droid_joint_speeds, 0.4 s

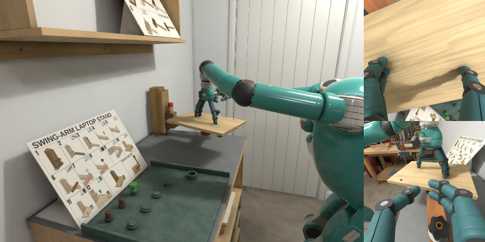R joints 82 45 -28 60 130 -83 23, 596 -72 248, -12 96 -25, 99 13 -1, 13, tips 0 -16 145, 12 15 146, -12 15 147. L joints 113 43 -66 63 93 -103 12, 600 118 194, 2 1 -100, -83 56 -1, 126, tips 0 75 146, 12 -74 146, -12 -74 147. Torso joints 436. Base. Camera 194 1141 510, 45 -85 -29, -89 -46 -3

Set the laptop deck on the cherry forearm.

[0.00, 0.00, 0.00, 0.00, 0.00, 0.00, 0.00, 0.89, 0.000, 0.000, 0.000, 0.000, 0.000, 0.000, 0.000, 0.000, 0.000, -0.02, -0.01, 0.03, 0.01, -0.03, -0.01, -0.72, 0.00, 0.000, 0.000, 0.000, 0.000, 0.000, 0.003, 0.000, 0.000, 0.000, 0.000, 0.000, 0.000, 0.000]
